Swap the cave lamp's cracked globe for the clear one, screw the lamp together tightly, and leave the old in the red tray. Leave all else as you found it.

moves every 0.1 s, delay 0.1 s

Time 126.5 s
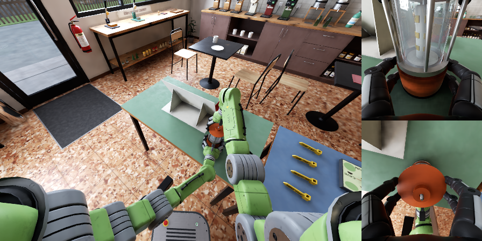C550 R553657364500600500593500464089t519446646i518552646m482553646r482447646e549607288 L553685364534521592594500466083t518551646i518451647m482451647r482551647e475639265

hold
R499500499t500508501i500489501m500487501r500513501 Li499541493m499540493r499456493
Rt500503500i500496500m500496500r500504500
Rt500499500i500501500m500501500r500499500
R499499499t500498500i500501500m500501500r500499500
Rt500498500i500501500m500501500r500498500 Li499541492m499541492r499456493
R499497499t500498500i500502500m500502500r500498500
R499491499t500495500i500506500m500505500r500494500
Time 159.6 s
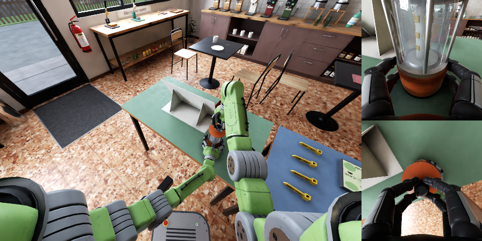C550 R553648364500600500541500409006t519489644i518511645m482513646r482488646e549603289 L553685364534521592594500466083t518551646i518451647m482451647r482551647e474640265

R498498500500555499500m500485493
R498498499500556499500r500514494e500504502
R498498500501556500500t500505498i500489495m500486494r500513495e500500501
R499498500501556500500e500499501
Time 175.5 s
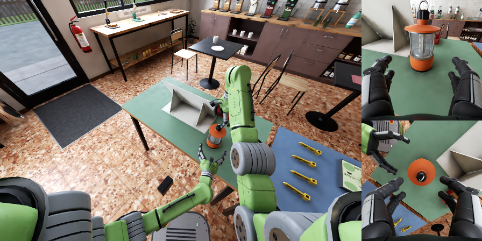C550 R553631364500600500481500598075t518455647i518545647m482545646r482455647e550592291 L544673339534521592594500465125t519571647i518430647m482429647r482571647e454645249

hold
hold
R508501488502500500500t500494500i500506500m500506500r500494500
R517503478504500499500t500489500i500511500m500511500r500489500
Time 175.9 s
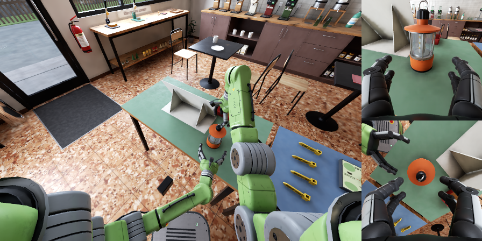C550 R553631364500600501481499598075t518455647i518545647m482545646r482455647e549592290 L544673338534521592594500466125t519571647i518430647m482429647r482571647e454645248

R521504474504500499500t500488500i500512500m500512500r500488500e506519475 Le500499500
R522503474504500499500e506521478 Le501498500
R522504475504500499500e506522478 Le501498501
R521505475504500499500e505521478 Le501498501
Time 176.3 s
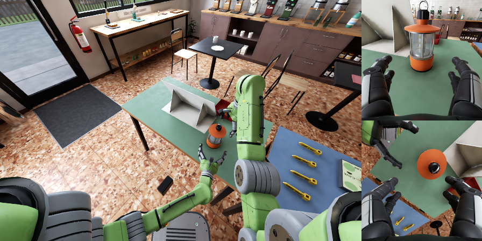C550 R563632354501600508481492598099t518443647i518557647m482557647r482443647e552599280 L544673339534521592594500465125t519571647i518430647m482429647r482571647e454644249

R520506475503500499500
R521505475503500499500
R521504475504500499500
R519504476504500499500
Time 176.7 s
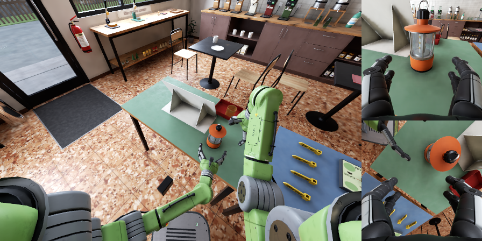C550 R572634343502599515480486597100t518442647i518558647m482558647r482442647e554607269 L544673339534521592594500466125t519571647i518430647m482429647r482571647e454644248

R511503485
R503501495
hold
R499499500
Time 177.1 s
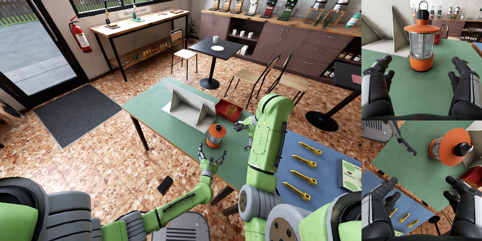C550 R576635339503598517480483597100t518442647i518558647m482558647r482442647e554611264 L544673339534521592594500466125t519571647i518430647m482429647r482571647e454644249

hold
hold
Re500507502 Le500502500
Re500508503
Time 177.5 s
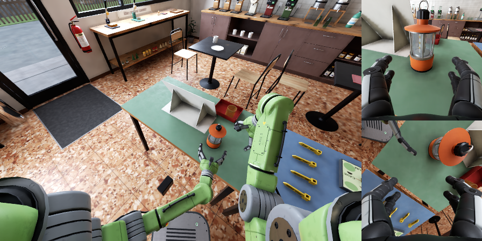C550 R576635338503598517480484597100t518442647i518558647m482558647r482442647e554610263 L544673339534521592594500466125t519571647i518430647m482429647r482571647e454644249

hold
hold
hold
hold
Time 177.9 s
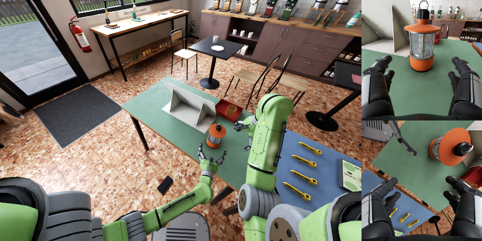C550 R576635338503598517480484597100t518442647i518558647m482558647r482442647e554611264 L544673339534521592594500466125t519571647i518430647m482429647r482571647e454644248

hold
hold
hold
hold
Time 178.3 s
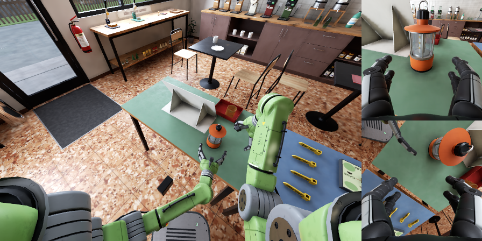C550 R576635339503598517480484597100t518442647i518558647m482558647r482442647e554612264 L544673339534521592594500466125t519571647i518430647m482429647r482571647e454644249

done
